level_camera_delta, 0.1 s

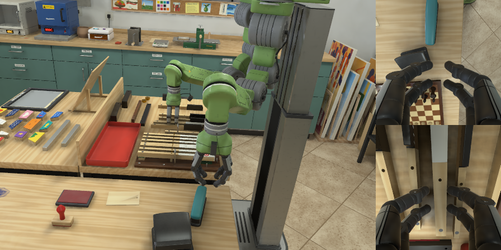R -36 650 1347, 0 100 0, -2 0 -100, 28, tips 19 -22 146, 18 22 146, -18 22 146, -18 -22 146. L 90 505 692, 0 100 0, 99 0 -12, 18, tips 19 17 147, 18 -17 146, -18 -17 146, -18 17 146. Base. Camera 677, 2 45 89, 100 -6 0

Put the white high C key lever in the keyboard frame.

R500502501500500500498t500502500i500498500m500500500r500502500 L500500500t500500500i500499500m500500500r500501500 B500500500
